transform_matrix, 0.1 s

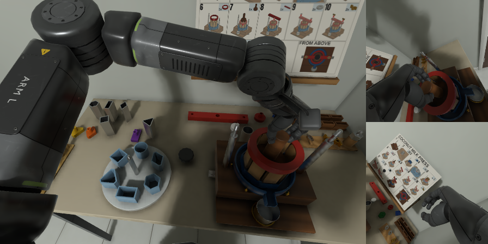R 589 -335 501, 21 15 -97, 79 56 26, 12, tips 14 33 124, 24 60 126, 6 61 125, -10 40 66, -21 39 60. L 424 -117 230, -3 -2 -100, -53 85 0, 28, tips 14 -26 124, 23 -68 125, 5 -69 125, -10 -43 56, -22 -42 51. Base. Head 18 43. Camera 111 23 576, 63 22 -74, 30 -95 -3
right matrix: -0.579 0.789 0.206 0.589 0.815 0.558 0.154 -0.335 0.006 0.257 -0.966 0.501; gripper: 0.012; thumb: 0.014 0.033 0.124; index: 0.024 0.060 0.126; middle: 0.006 0.061 0.125; ring: -0.010 0.040 0.066; little: -0.021 0.039 0.060
left matrix: -0.850 -0.526 -0.027 0.424 -0.525 0.851 -0.019 -0.117 0.033 -0.002 -0.999 0.230; gripper: 0.028; thumb: 0.014 -0.026 0.124; index: 0.023 -0.068 0.125; middle: 0.005 -0.069 0.125; ring: -0.010 -0.043 0.056; little: -0.022 -0.042 0.051
base: 0.000 0.000 0.000
head: 0.309 0.758

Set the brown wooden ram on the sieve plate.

right matrix: -0.579 0.789 0.208 0.589 0.816 0.558 0.153 -0.336 0.005 0.258 -0.966 0.501; thumb: 0.015 0.033 0.124
left matrix: -0.850 -0.526 -0.027 0.424 -0.525 0.851 -0.019 -0.117 0.033 -0.002 -0.999 0.231; gripper: 0.013; thumb: 0.016 -0.052 0.115; index: 0.022 -0.054 0.121; middle: 0.005 -0.056 0.120
head: 0.308 0.759
